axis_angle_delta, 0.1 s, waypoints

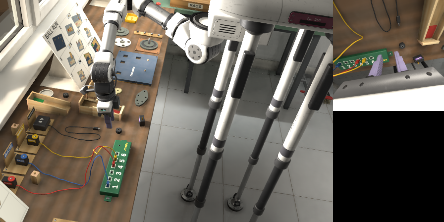R 540 170 835, -14 -2 -99, 3 -100 1, 33. Base. Camera 333 1145 1764, 0 -76 -65, -99 -10 12

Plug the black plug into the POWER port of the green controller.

position: 6.7 -4.3 -2.5; rotation: -0.03 1.00 0.05 23.3; gripper: 5.0
base: 0.0 0.0 0.0
